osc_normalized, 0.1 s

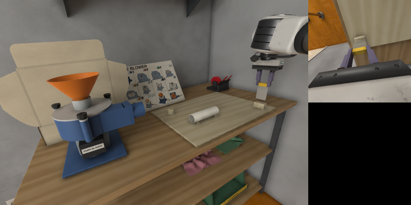R 730 -454 142, -1 0 -100, 100 1 -1, 39. Base. Camera 359 353 362, 84 -41 -36, -46 -88 -9

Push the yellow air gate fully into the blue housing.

[0.019, 0.124, 0.058, 0.000, -0.002, -0.011, 1.00, 0.000, 0.000, 0.000]
